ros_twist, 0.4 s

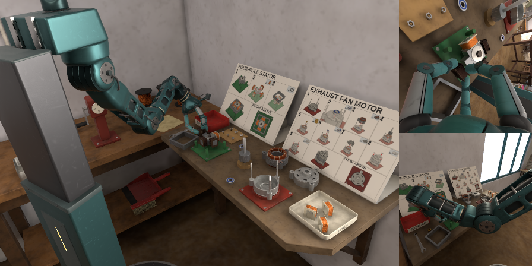R 545 -28 87, -25 -62 -75, -95 -2 32, 25, tips 0 -26 152, 8 4 145, -24 14 152. Base. Camera -423 -743 732, 70 53 -49, 56 -82 -9

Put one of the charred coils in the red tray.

twist: {linear: {x: 0.166, y: 0.041, z: 0.031}, angular: {x: 0.12, y: -0.24, z: 0.94}}
gripper: {position: 0.012}
thumb: {thumb_x: 0.000, thumb_y: -0.006, thumb_z: 0.003}
index: {index_x: 0.003, index_y: 0.002, index_z: 0.001}
middle: {middle_x: -0.008, middle_y: 0.003, middle_z: 0.005}
cmd_vel: {linear: {x: 0.000, y: 0.000}, angular: {z: 0.000}}
